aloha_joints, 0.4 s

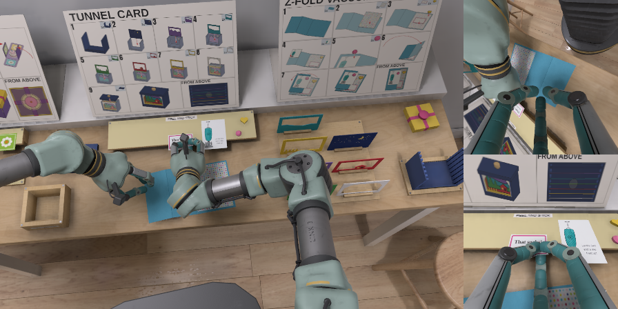R joints 68 18 -109 95 36 -95 -101, 612 -79 42, 82 -10 -56, -38 -83 -42, 0, tips 0 -8 146, 7 2 146, -8 5 147. L joints 96 29 -121 93 138 -47 12, 492 46 120, -11 -52 -85, -76 60 -26, 9, tips 0 12 146, 11 -6 147, -11 -6 146. Torso joints 413. Base. Camera 127 -97 1081, 38 -8 -92, -21 -98 0
[1.667, 0.505, -2.112, 1.629, 2.401, -0.818, 0.203, 0.06, 0.000, 0.012, 0.146, 0.011, -0.006, 0.147, -0.011, -0.006, 0.146, 1.181, 0.322, -1.899, 1.662, 0.622, -1.663, -1.768, 0.00, 0.000, -0.008, 0.146, 0.007, 0.002, 0.146, -0.008, 0.005, 0.147, 0.413, 0.000, 0.000, 0.000]

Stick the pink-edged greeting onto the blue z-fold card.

[1.668, 0.505, -2.113, 1.631, 2.400, -0.817, 0.204, 0.06, 0.000, 0.012, 0.146, 0.011, -0.006, 0.147, -0.010, -0.006, 0.147, 1.185, 0.326, -1.897, 1.671, 0.628, -1.667, -1.770, 0.00, 0.000, -0.003, 0.144, 0.000, 0.000, 0.143, -0.001, 0.000, 0.143, 0.413, 0.000, 0.000, 0.000]
